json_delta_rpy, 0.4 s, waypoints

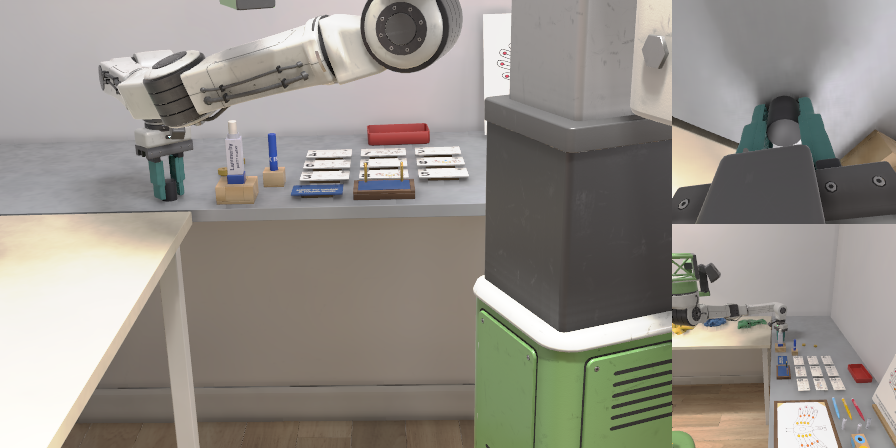R 909 246 19, 0 0 -100, 34 -94 0, 29. Base. Camera -765 493 509, 89 -31 -33, -34 -94 -4

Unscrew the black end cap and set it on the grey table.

{"arm": {"position": {"x": 0.3, "y": 0.1, "z": -1.0}, "rotation": {"roll": 0.0, "pitch": 0.0, "yaw": 0.3}, "grip": 0.47}}
